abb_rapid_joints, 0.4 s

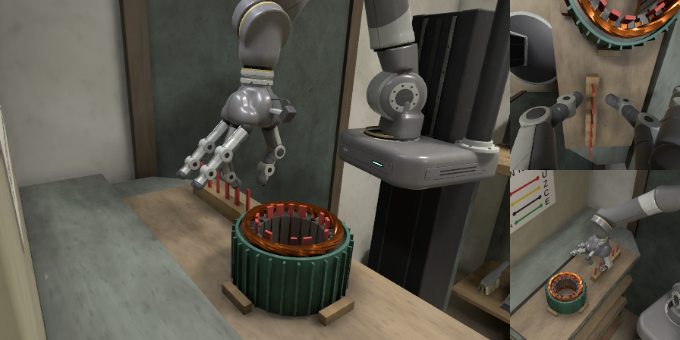R joints 24 12 40 123 -24 51 -5, 489 97 130, 7 2 -100, 97 25 8, 38, tips 0 -33 176, 30 125 157, 0 29 178, -30 125 157. Torso joints 735. Camera 713 689 363, -35 -88 -33, -93 36 3
MoveAbsJ [23.9,12.4,39.7,123.3,-24.5,50.5,-4.9], vmax, fine, tool0;
g_MoveTo 37.8;
Set_thumb [0.0,-32.6,176.1];
Set_index [30.3,124.6,157.1];
Set_middle [0.0,28.6,178.0];
Set_ring [-30.3,124.6,157.1];
Set_torso [735.1];

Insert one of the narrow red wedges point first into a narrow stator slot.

MoveAbsJ [23.1,13.4,39.1,123.8,-25.2,48.8,-3.2], vmax, fine, tool0;
g_MoveTo 21.7;
Set_thumb [0.0,-23.2,176.1];
Set_index [30.3,123.9,156.8];
Set_middle [0.0,20.6,178.0];
Set_ring [-30.3,123.9,156.8];
